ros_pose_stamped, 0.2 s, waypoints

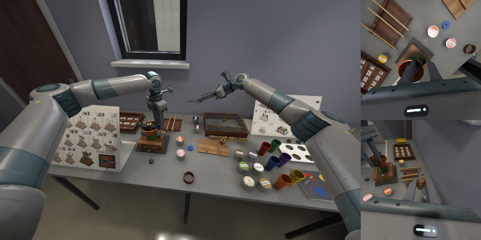R 854 -52 270, 32 75 -57, 92 -39 0, 27. L 671 185 184, 0 0 -100, -68 -73 0, 38. Base. Camera 144 9 640, 78 8 -62, 10 -100 0
right_pose: {position: {x: 0.8541, y: -0.0516, z: 0.2699}, orientation: {x: -0.738, y: -0.492, z: -0.385, w: 0.255}}
right_gripper: {position: 0.0269}
left_pose: {position: {x: 0.6714, y: 0.1853, z: 0.1836}, orientation: {x: 0.930, y: -0.366, z: 0.000, w: 0.001}}
left_gripper: {position: 0.0380}
base: {forward: 0.0000, left: 0.0000, turn_left: 0.000}

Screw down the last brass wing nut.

right_pose: {position: {x: 0.8540, y: -0.0521, z: 0.2702}, orientation: {x: -0.738, y: -0.492, z: -0.385, w: 0.255}}
right_gripper: {position: 0.0002}
left_pose: {position: {x: 0.6713, y: 0.1855, z: 0.1834}, orientation: {x: 0.926, y: -0.378, z: 0.000, w: 0.001}}
left_gripper: {position: 0.0000}
base: {forward: 0.0000, left: -0.0001, turn_left: 0.000}
